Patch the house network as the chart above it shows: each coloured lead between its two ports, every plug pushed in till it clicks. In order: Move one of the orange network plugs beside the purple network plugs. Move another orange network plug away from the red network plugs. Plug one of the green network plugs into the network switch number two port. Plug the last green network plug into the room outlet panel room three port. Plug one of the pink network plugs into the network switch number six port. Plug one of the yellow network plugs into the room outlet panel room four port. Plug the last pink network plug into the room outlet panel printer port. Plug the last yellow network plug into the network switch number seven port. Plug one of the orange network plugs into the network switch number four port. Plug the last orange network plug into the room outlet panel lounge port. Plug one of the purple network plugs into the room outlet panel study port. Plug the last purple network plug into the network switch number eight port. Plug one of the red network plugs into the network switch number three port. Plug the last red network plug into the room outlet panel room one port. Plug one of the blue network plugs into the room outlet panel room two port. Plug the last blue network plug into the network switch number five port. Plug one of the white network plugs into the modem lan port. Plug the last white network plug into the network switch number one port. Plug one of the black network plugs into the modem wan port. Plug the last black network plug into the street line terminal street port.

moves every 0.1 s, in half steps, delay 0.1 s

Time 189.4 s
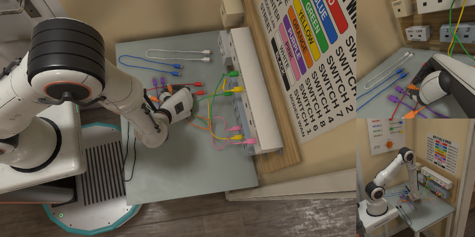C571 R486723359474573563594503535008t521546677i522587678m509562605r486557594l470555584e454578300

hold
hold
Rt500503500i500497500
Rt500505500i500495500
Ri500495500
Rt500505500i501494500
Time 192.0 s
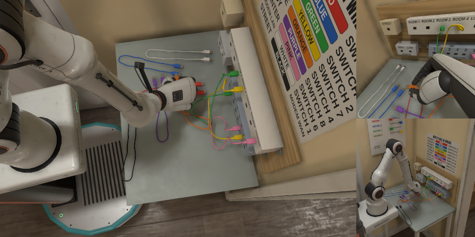C571 R495703359495579561600503505001t521550676i523582678m509563590r485560580l469559573e430558305

R528464469494544501500
R528468455496542500500t502512497m500500499
R528470442497544499500
R527474433500548500500
R527478424500550500500
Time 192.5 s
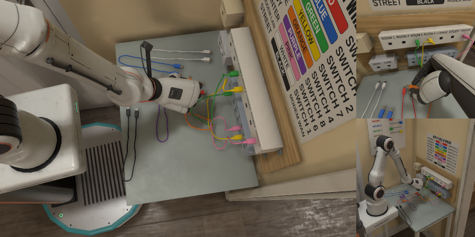C571 R504692349518581555593504464001t521550676i523581678m510564589r486561580l469559572e415551304

R530482420501552497500
R528490430500552496500
R527498440500554496500
R528508455502554495500
R528516469502556495500
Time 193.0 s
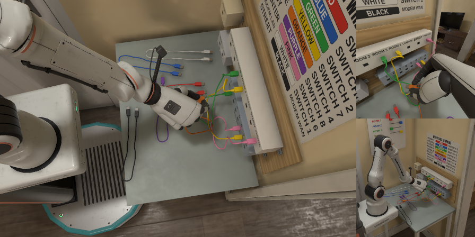C571 R513688330543579543567504426001t521550676i523581678m510564589r486561580l469559572e412550304

R533524482501558493500
R542532493501560493500
R549536503499552494500
R558530507498536496500
R556520506499520498500
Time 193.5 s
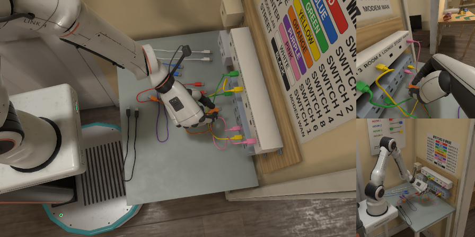C571 R524694325564575518522505403001t521550676i523581678m510564589r486561580l469559572e427560318

R540510503
R521504500
R508500498
Rt502510497i501491497
Rt501506498i500495498
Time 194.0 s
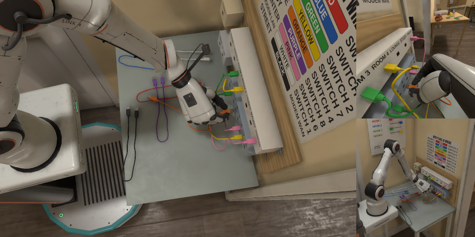C571 R534697326565575512513504401001t521550676i523581678m510564589r486561580l469559572e434566322

Rt501505499i500496499m500500501l501500501
Rm500499502r500499501l501499502
Rt501505499m500499503r500499502
hold
hold
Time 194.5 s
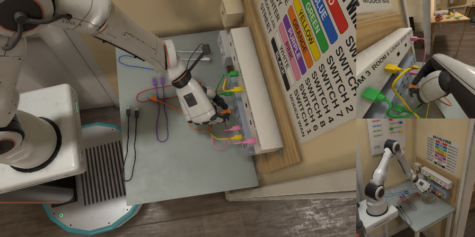C571 R534697326565575512514504401002t522550677i522583678m510563590r486560581l469558574e434566322

hold
R503498501502498504500
R505496502501498506500
R507496501500498504500i501494498l501500501
R507498501
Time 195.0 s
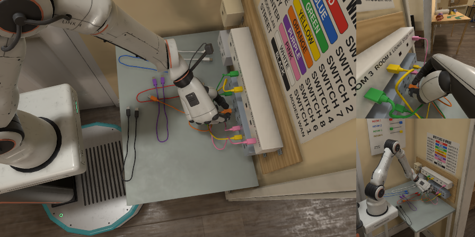C571 R535697326563576513514505401002t522550677i522583678m510563592r486560582l469558574e434566321

R507498501i501495499m499500501
R507498501
hold
Ri501494498
Rt501506498i501493498m500500499l500500499
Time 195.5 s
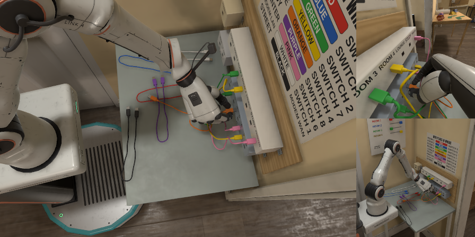C571 R537697327563577513515505401002t522550677i523583678m509563592r486560582l469558575e435566321

Rt501508497i501492497m500501498r500501498l500501499
Rt502511496i502488496
R504498498t502520493i503480492m501500500r500500499l501500500
R506498499t503528490i504473489
R509498500i505473489m500500499r500500499l501500499
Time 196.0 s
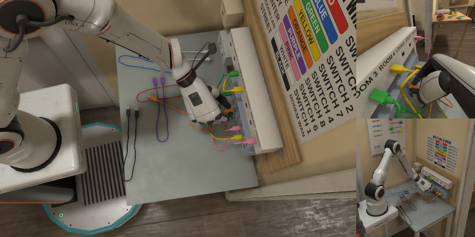C571 R537697327563577513515505401000t521551676i523581678m510564591r486561581l469559574e435566321

R510500501l500501499
R513500502t505527490
R515498506i502472488m500500499
R518500508
R520502507
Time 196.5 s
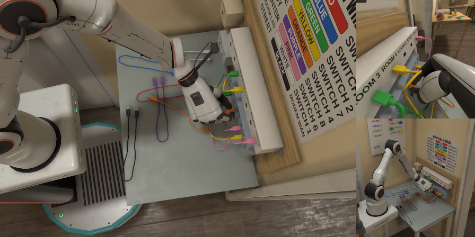C571 R539697327563577513514505401000t519553675i522582678m509564590r486561580l469559573e436567321

R515502506
R515502506t505526490r499501499
hold
hold
R503500501t504522492i504475490
R497498499t503515495i503482494
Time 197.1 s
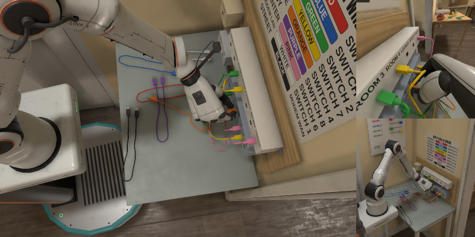C571 R540697327563577513514505401000t519553675i522582678m509564589r485561580l469560572e436568322

R497498499t501505498i501494498
Rt499500500i500501500
R499498498t500499500i500501500
R499496498
R495490498
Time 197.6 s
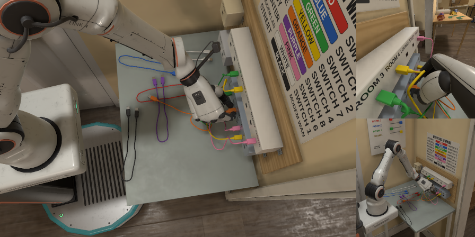C571 R540697327563576513515505401003t519551676i522584678m509564589r485561580l469560572e436567321

R488482495
R467474493
R446470493500498500500m500500503r500499502l500499502
R424476498497488495500t501499501m500501506r500500505l501497507
R412486505493476490500i499501500m500499506r500498506l501498505
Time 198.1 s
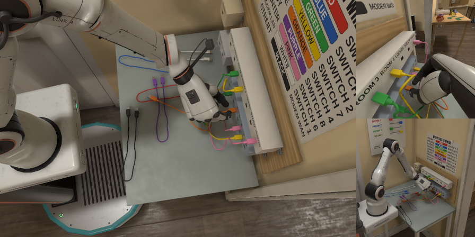C571 R533692327563576514515505401002t520551676i522584678m509564590r485561580l468559573e430562319

R415498523493462488500t501498501m499498510r500497509l501498507
R426506545495450487500t501497500i500503500m499499506r500497507l501499506
R440510562495442491500t501496500i500503500m499501505r500498506
R452512571497438495500m500500503r500500503
R465510574495434496500m500500503r500500502l501500501
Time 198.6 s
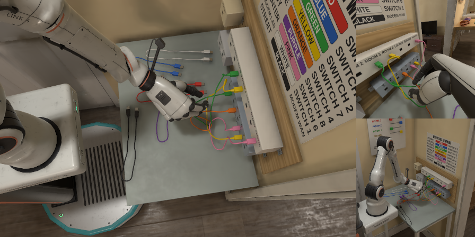C571 R512691337562571533551495414006t521547677i522586678m509563601r486557591l469556583e419556318

R475508571492434498500
R481506565489434497500m500500502
R483504557486434496500m500499502l500500501
R483506548483432493500
R486504537482434492500
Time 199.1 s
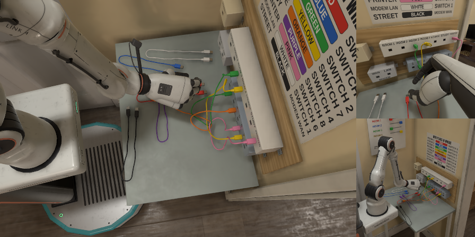C571 R504694357537575556590486459008t521546677i522588678m509562605r486557593l470556584e422556315

R487506526480434488500
R485508515479434486500
R482512505482436487500
R478514498484438488500
R476514490490440490500
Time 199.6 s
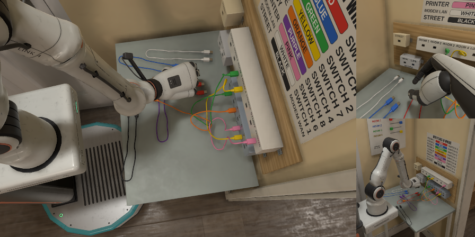C571 R498697364511584553594473522008t521546677i522588678m509562605r486557593l469556585e429558307

R475516484492442493500
R473516480496442500500
R472516479500446509500
R471516475503452521500
R468518470504456532500
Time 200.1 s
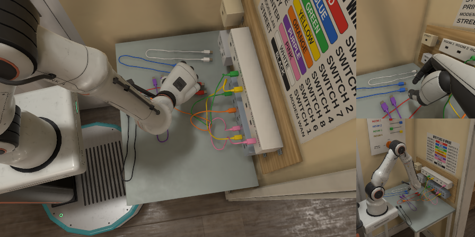C571 R490702361487587547568473568008t521546677i522588678m509562605r486557593l469556585e438563299

R465526460500462541500
R460542447490464549500
R459554449487472543500
R463558470489484526500
R473548487492492511500
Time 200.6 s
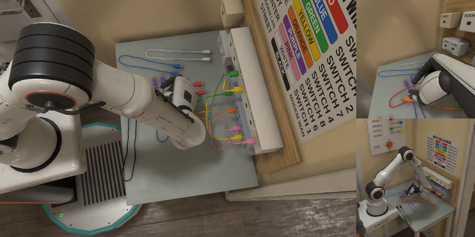C571 R477711349443575533547497588008t521546677i522588678m509562605r486557593l469556585e452576295

R483532498
R491514500
R496504500
R500500500500500500500
hold
